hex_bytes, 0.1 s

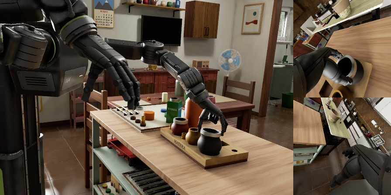R -64 108 463, 0 100 0, 96 0 -30, 81, tips 13 -10 103, 18 89 104, 3 90 105, -11 90 102, -24 88 86. L 242 307 879, -6 100 -4, -98 -6 17, 66, tips 13 -1 105, 20 -80 105, 5 -79 105, -9 -36 47, -18 -35 43. Base. Camera 426, 1 21 98, 100 -4 0

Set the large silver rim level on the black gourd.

80080080080080080000080080080080080080080080080080080080080080080080180080D8387C68015DD800800800800800800800800800800800800800800800800800800
